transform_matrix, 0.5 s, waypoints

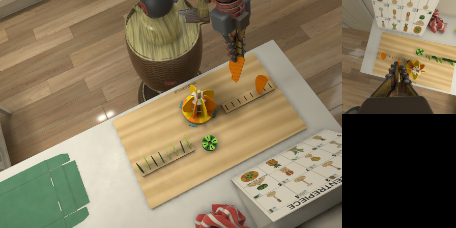R 379 213 350, 21 17 -96, 56 -83 -2, 2. Camera 780 29 1028, -34 -4 -94, 12 99 -8
matrix: 0.798 0.563 0.214 0.379 0.536 -0.826 0.174 0.213 0.275 -0.024 -0.961 0.350; gripper: 0.002

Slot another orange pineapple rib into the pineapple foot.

matrix: 0.460 0.879 0.126 0.384 0.846 -0.477 0.238 0.071 0.270 -0.003 -0.963 0.371; gripper: 0.000
